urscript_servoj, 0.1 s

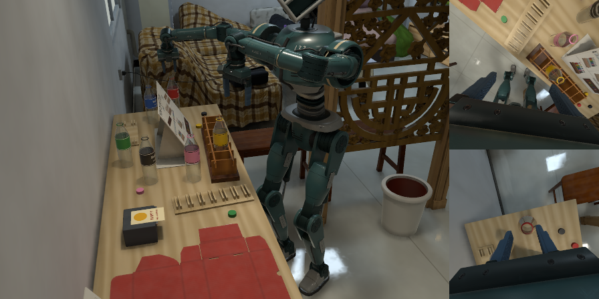R joints 94 99 -96 62 -107 86 81, 221 -788 255, -14 -25 -96, -89 46 1, 48. L joints 105 19 -86 97 105 -97 79, 413 25 380, 0 0 -100, 0 -100 0, 110. Torso joints 471. Base. Camera 1344 1170 971, -53 -70 -48, -78 62 -4
servoj([1.6477, 1.7249, -1.6694, 1.0771, -1.8601, 1.5050, 1.4186]) # right
rq_move(144) # right
servoj([1.8341, 0.3403, -1.4990, 1.6959, 1.8387, -1.6944, 1.3833]) # left
rq_move(0) # left
set_torso([0.471])
set_base([0.000, 0.000, 0.0000])

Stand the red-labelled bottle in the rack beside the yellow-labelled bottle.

servoj([1.6412, 1.7229, -1.6798, 1.0767, -1.8550, 1.4892, 1.4300]) # right
set_base([0.000, 0.000, 0.0002])
